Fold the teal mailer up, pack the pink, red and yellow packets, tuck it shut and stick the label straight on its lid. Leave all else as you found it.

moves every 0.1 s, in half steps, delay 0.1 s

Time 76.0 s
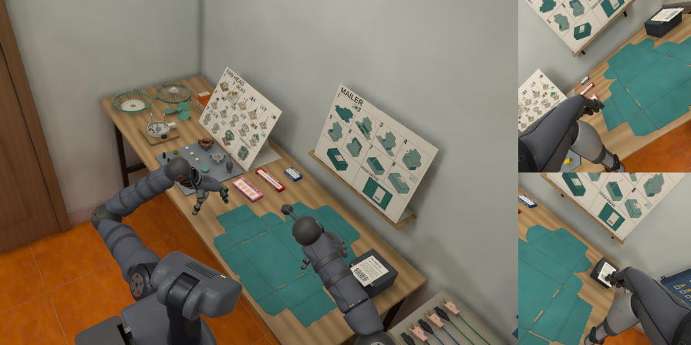C542 R566744442500600500582500557096t515488623i521606624m504606625r487607622l472604602e583717359 L482758500500600500418500443096t515512623i521394624m504394625r487393622l472396602e401761481

hold
R500496500 L500496500
R500488500e500488500 L500488500e500488500
R499476498e500474500 L500474500e500474500
R499464498e500464500 L499464498e500464500
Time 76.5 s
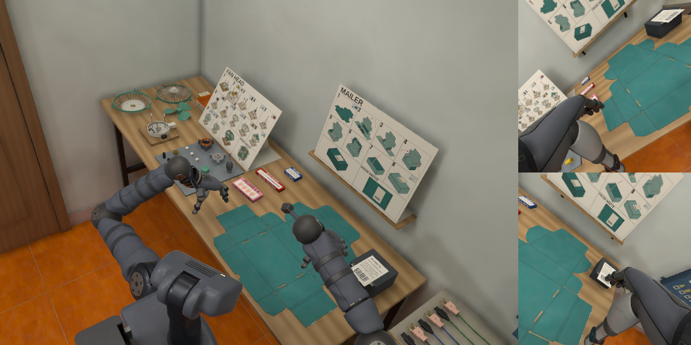C542 R566741442500600500582500557096t515488623i521606624m504606625r487607622l472604602e583715359 L482754500500600500418500443096t515512623i521394624m504394625r487393622l472396602e401758481

R500454497e500458500 L499454498e501458502
R500448500e498454501 L500448500e502452503
R500450500e498454501 L500450500e501452502
R500456500e500456500 L502458499e500456500
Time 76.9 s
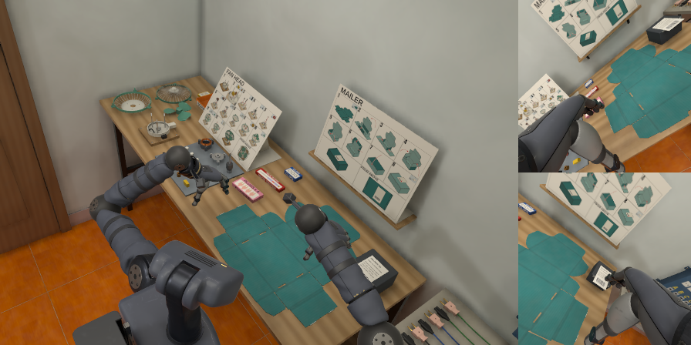C542 R566731442500600500582500557096t515488623i521606624m504606625r487607622l472604602e583705359 L482745500500600500418500443096t515512623i521394624m504394625r487393622l472396602e402748481

R500456500e500456500 L502456499e500456500
R500456500e500456500 L500456500e500456500
R500458500e500456500 L500456500e500458500
R500456500e500456500 L499456498e500456500
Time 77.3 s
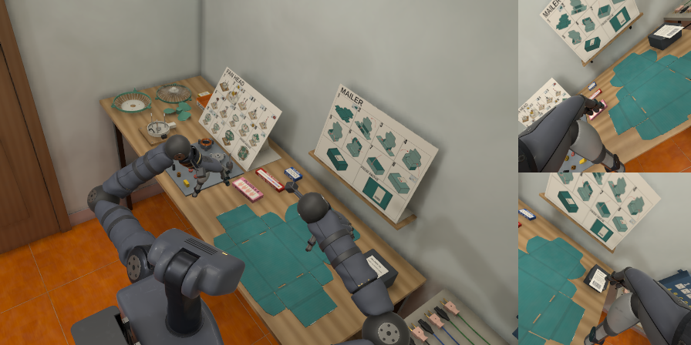C542 R566721442500600500582500557096t515488623i521606624m504606625r487607622l472604602e583695359 L482735500500600500418500443096t515512623i521394624m504394625r487393622l472396602e402739482

R502456499e500456500 L499456498e500456500
R502458499e500458500 L500460500e500458500
R500458500e500458500 L500458500e500460500
R500458500e500458500 L500458500e500458500
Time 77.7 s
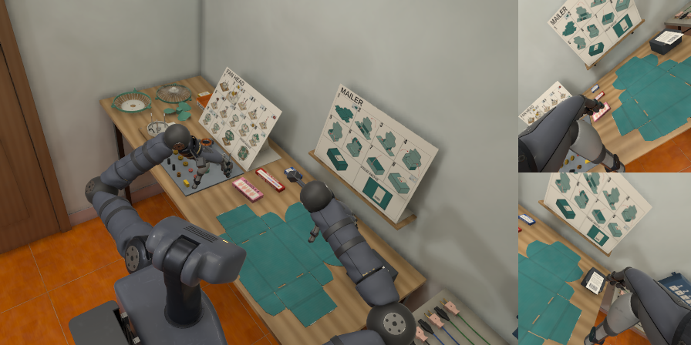C542 R567711442500600500582500557096t515488623i521606624m504606625r487607622l472604602e583686359 L482725500500600500418500443096t515512623i521394624m504394625r487393622l472396602e402729482

R499460498e500458500 L500460500e500458500
R499460498e500460500 L500460500e500460500
R500462500e500462500 L502462499e499462498
R500472500e503468500 L502472499e497468495
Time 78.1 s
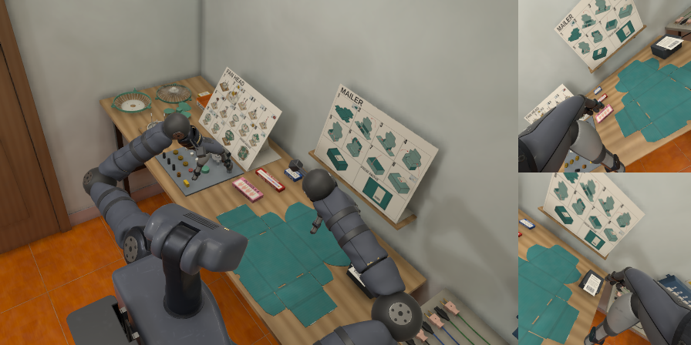C542 R566703442500600500582500557096t515488623i521606624m504606625r487607622l472604602e583677359 L482717500500600500418500443096t515512623i521394624m504394625r487393622l472396602e402721481

R500486500e504480499 L499486498e496482498
hold
hold
L501498502
